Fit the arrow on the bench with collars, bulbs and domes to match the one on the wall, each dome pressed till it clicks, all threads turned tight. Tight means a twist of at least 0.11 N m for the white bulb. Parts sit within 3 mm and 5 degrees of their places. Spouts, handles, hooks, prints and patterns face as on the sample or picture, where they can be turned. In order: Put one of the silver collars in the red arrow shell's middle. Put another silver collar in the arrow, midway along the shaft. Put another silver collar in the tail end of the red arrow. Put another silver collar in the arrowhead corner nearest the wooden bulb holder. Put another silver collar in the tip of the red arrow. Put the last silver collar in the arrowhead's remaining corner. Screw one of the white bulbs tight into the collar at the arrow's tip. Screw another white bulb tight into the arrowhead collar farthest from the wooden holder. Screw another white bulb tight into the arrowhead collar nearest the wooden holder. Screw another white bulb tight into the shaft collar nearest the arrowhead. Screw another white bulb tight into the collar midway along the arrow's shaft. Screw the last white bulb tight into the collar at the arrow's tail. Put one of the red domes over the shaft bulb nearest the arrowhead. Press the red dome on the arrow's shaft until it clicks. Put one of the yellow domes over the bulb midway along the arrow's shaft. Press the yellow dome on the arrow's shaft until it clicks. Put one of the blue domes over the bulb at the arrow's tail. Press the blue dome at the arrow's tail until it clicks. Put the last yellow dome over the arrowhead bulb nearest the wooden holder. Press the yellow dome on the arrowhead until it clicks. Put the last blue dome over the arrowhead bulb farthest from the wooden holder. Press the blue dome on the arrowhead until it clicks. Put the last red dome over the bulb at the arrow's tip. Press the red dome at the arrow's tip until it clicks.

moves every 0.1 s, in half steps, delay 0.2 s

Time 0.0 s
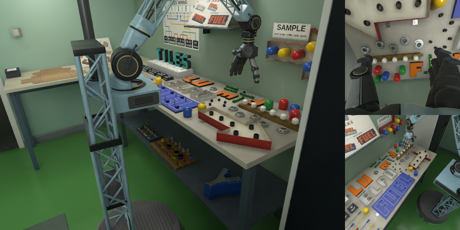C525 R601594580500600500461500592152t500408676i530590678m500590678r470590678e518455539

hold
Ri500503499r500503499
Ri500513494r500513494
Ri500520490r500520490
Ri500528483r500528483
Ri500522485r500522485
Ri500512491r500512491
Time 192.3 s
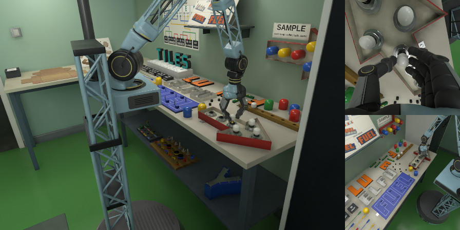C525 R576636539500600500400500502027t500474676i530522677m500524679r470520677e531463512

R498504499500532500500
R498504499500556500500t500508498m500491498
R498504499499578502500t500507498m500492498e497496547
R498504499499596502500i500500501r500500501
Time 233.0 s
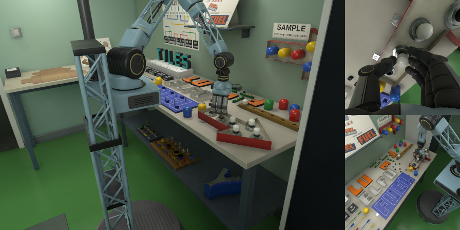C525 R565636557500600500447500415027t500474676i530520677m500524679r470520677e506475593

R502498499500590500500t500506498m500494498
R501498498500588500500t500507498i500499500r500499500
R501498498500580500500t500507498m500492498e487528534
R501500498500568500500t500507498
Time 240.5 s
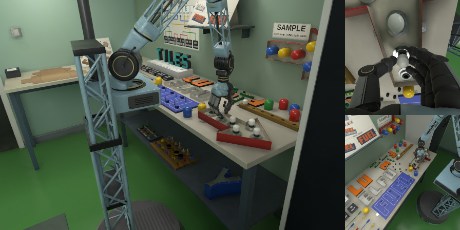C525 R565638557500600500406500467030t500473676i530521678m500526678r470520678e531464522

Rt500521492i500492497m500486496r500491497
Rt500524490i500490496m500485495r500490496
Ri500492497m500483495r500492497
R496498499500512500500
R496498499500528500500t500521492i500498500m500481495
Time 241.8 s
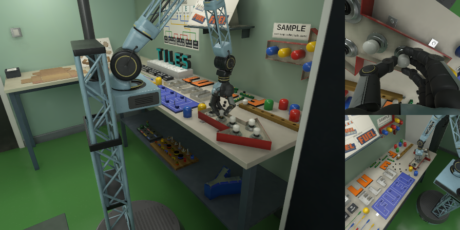C525 R565638557500600500427500568026t500478675i530510675m500527679r470508674e528462533

R497498503498608499500r500501500
R499498504498608499500t500516494
R499498504500608500500i500501500
R501498504500608500500
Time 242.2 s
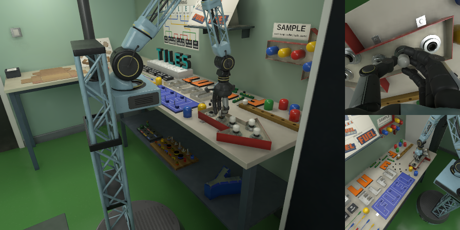C525 R565638557500600500496500600026t500477676i530511675m500526679r470509675e525461543

R501498504498608499500
R503498505498608499500e480504557
R503498503501608498500
R503498503501610498500
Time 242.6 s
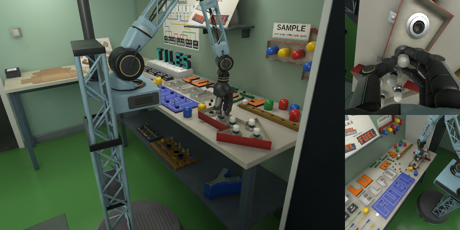C525 R564638557499600500575501567026t500477676i530512675m500526679r470510675e521462555

R504496501498610499500
R506496502498608499500e477512562
R506496502500608500500
R506496500501608498500
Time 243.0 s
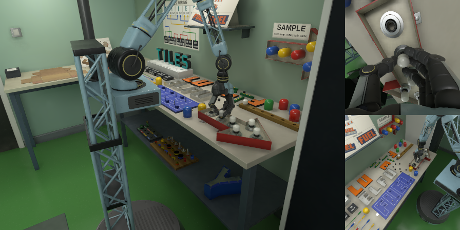C525 R564638557499600500600501494026t500477676i530512675m500526679r470510675e517464565

R505496497499608498500
R505496497498610499500t500517493e476520564
R505496497500608500500
R505496495501604498500
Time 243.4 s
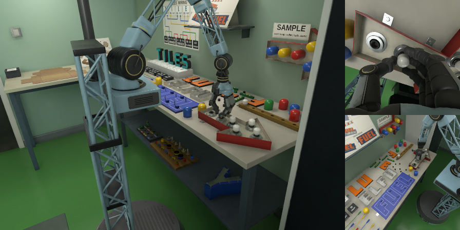C525 R564638558500600500574500432026t500477676i530512675m500526679r470510675e514466573

R504496495499602498500m500485495e477524554
R504496495498602499500t500517493
R504496495500600500500
R502496494501596498500e479526546
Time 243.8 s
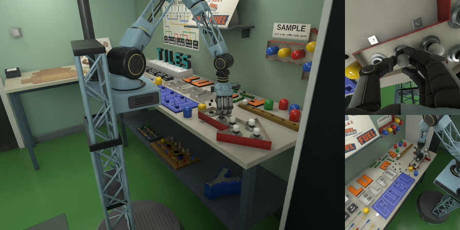C525 R565638558500600500498500400026t500476676i530512675m500526679r470510675e509473588

R502494494499594498500t500519493i500499500m500483495r500499500
R502494494498592499500
R500494494500592500500
R500494494500592500500t500517493
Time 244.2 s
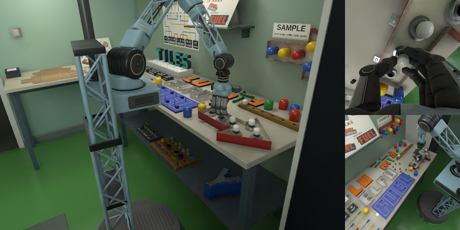C525 R565638558500600500442500419026t500477676i530512675m500526679r470510675e506477595

R497494495501590498500t500516494m500484495r500501501e482526536
R497494495501586498500t500515494i500501501
R497494495500578500500
R497494495500564500500t500514495i500501501m500485496
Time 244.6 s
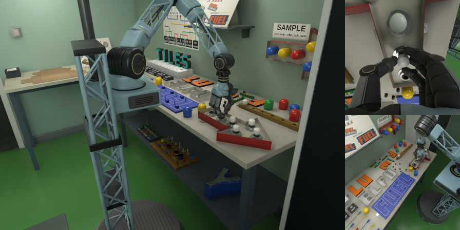C525 R565638558500600500404500471026t500477676i530511675m500526679r470510675e504483603

R497494497500546500500t500513495i500501500r500501500
R497494497500530500500t500512495i500501500
Ri500502500m500486495r500502500
Rt500511496m500487496
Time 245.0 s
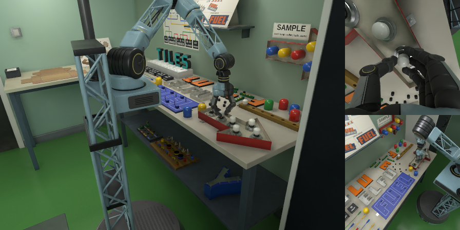C525 R565638557500600500401500512026t500476676i530512676m500526680r470510675e502486607

Rt500512496
Rt500514495i500499500m500486495
Rt500508498i500499500m500492498
Rt500501500i500499500m500499500
Rt500499500i500501500m500501500
Ri500502500r500501500
Rt500500499m500501499r500502500
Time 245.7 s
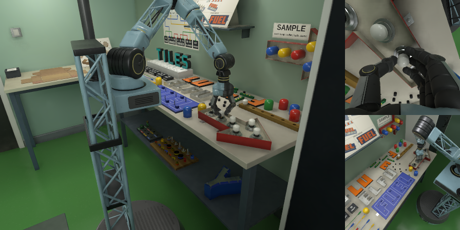C525 R565638557500600500401500515029t500475677i530513676m500527680r470512676e502487607

Rt500499499i500503500
Rt500496499i500505500m500505500r500505500
Rt500492499i500512501m500506499r500513501
Ri500513502r500515502
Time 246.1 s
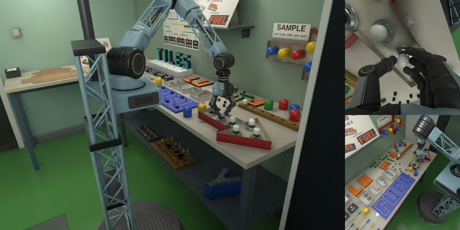C525 R565638557500600500401500515031t500473676i530516676m500528679r470514676e502486607

Rt500496500i500511502m500501499r500513502
hold
hold
Rm500499500
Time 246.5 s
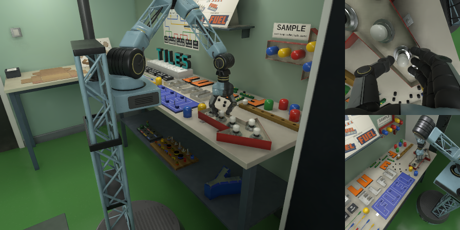C525 R565638557500600500401500515043t500466676i530529678m500532678r470529678e501486607

Ri500501500
R500500500500494500500
R500500500500478500500
R500500500500458500500e502492492
R501498498500434500500
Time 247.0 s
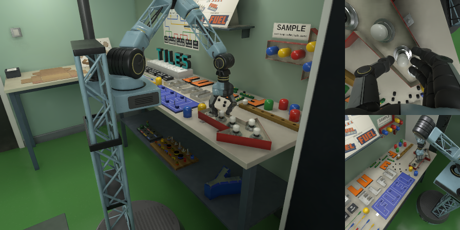C525 R565638557500600500401500511042t500466676i530531678m500531678r470530678e502486607

R501498498500418500500
R500500500500412500500e513474468
R500500500500410500500
R499500502500410500500
